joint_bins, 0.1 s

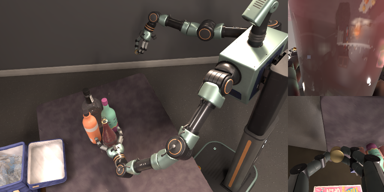R joints 75 -21 24 22 -78 -142, 714 110 252, 19 54 -82, -94 34 0, 19, tips 0 -19 144, 12 18 146, -12 18 146. L joints -13 55 49 -1 65 -37, 462 610 101, 94 -34 0, 34 94 0, 112, tips 0 66 146, 12 -64 147, -12 -64 147. Torso joints 788. Camera -261 962 1235, 50 -45 -74, -72 -69 -7

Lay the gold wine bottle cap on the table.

128 128 129 128 128 128 9 128 128 128 128 128 128 128 128 128 126 129 128 130 129 127 227 128 128 128 128 128 128 128 128 128 128
